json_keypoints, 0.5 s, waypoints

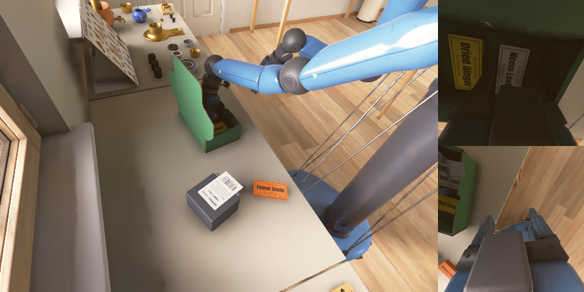R 425 -145 130, 36 -10 -93, -26 -97 0, 76. L 613 0 22, 14 15 -98, 74 -68 0, 65. Base. Camera 363 695 710, 16 -63 -76, -95 -30 5
{"right": {"points": [381.7, -132.6, 240.9, 437.4, -98.3, 129.5, 412.7, -190.8, 129.8]}, "left": {"points": [596.4, -18.2, 139.3, 644.5, -29.2, 22.0, 582.0, 28.2, 21.7]}, "base": [0.0, 0.0, 0.000]}

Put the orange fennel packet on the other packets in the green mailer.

{"right": {"points": [381.8, -132.5, 240.9, 437.5, -98.1, 129.5, 412.8, -190.7, 129.7]}, "left": {"points": [596.6, -18.3, 165.9, 648.8, -33.0, 48.6, 578.1, 31.9, 48.2]}, "base": [0.0, -0.1, 0.000]}
